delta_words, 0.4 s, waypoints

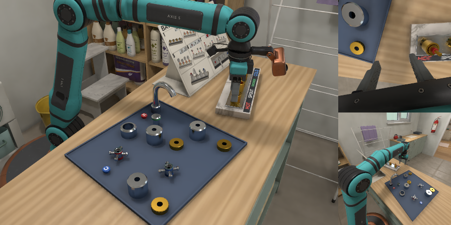R 204 515 840, 0 100 1, 15 -1 99, 60. Base. Camera 652, -1 58 82, 100 1 0

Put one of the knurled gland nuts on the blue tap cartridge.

R left 40 down 81 near 118 ccw 14 B500500500
